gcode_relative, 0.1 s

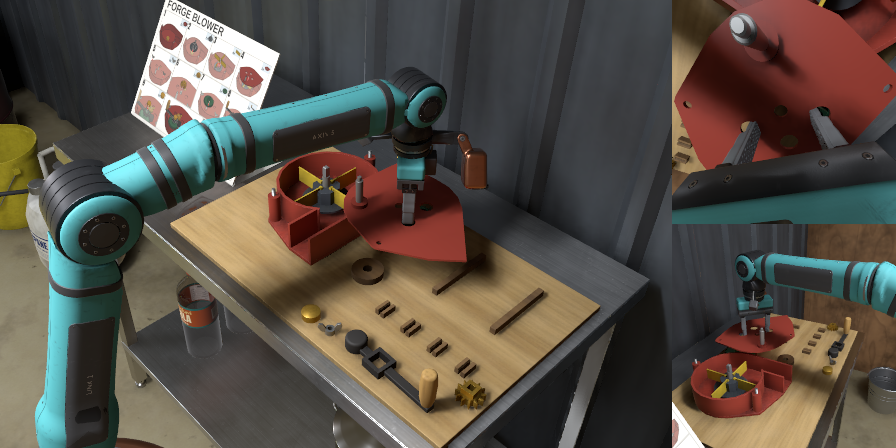R 748 -21 114, 1 0 -100, 60 80 0, 68. Base. Camera 47 -880 959, 42 66 -63, 84 -54 0

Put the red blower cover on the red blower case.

G91 G1 X-7.4 Y21.6 Z4.9 A0.0 B0.0 C-5.3 S57.7
